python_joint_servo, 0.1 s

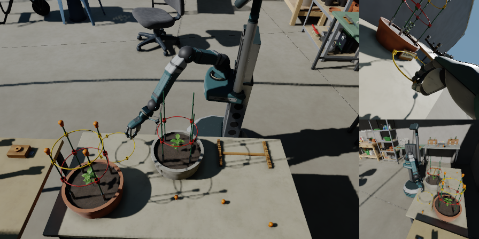R joints -46 55 88 -21 4, 554 530 718, 22 29 -93, 70 62 35, 5, tips 15 37 124, 25 55 125, 6 59 126. Torso joints 485. Base. Camera 132 1502 1911, 9 -70 -71, -99 -15 2
arm.servo_j([-0.795, 0.964, 1.531, -0.363, 0.078])
arm.gripper.move(0.005)
arm.move_thumb(0.015, 0.037, 0.124)
arm.move_index(0.025, 0.055, 0.125)
arm.move_middle(0.006, 0.059, 0.126)
torso.move(0.485)
base.move(0.000, 0.000, 0.000)

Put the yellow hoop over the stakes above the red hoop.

arm.servo_j([-0.788, 0.914, 1.562, -0.346, 0.079])
arm.gripper.move(0.000)
arm.move_thumb(0.016, 0.046, 0.121)
arm.move_index(0.023, 0.050, 0.123)
arm.move_middle(0.006, 0.051, 0.122)
